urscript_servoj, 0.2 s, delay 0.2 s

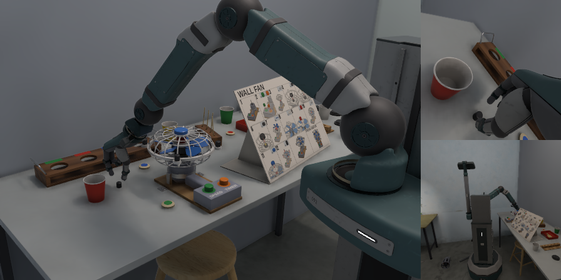R joints 61 52 88 2 0, 392 -569 43, 0 0 -100, 48 -88 0, 19, tips 15 23 124, 15 71 125, 6 44 74. Torso joints 639. Base. Camera 672 505 580, -44 -82 -37, -88 47 2
servoj([1.0649, 0.9095, 1.5430, 0.0426, 0.0025])
rq_move(204)
set_thumb([0.015, 0.023, 0.124])
set_index([0.015, 0.071, 0.125])
set_middle([0.006, 0.044, 0.074])
set_torso([0.639])
set_base([0.000, 0.000, 0.0000])

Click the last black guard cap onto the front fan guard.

servoj([1.0669, 0.9627, 1.5249, 0.0064, 0.0011])
rq_move(228)
set_thumb([0.015, 0.029, 0.124])
set_index([0.015, 0.064, 0.125])
